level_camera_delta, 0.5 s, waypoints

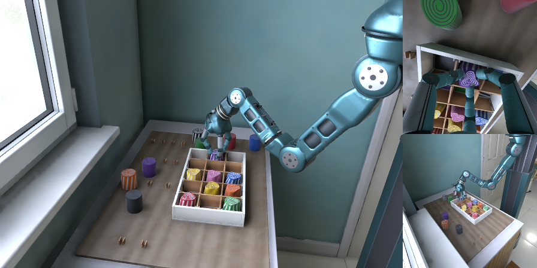R 76 632 1067, 0 100 0, 93 0 -38, 29, tips 0 -23 151, 20 11 151, -20 11 151. Base. Camera 707, 1 46 89, 100 -3 0

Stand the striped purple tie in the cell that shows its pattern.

R500499500500500500524t500484501i513508501m487508501 B500500500
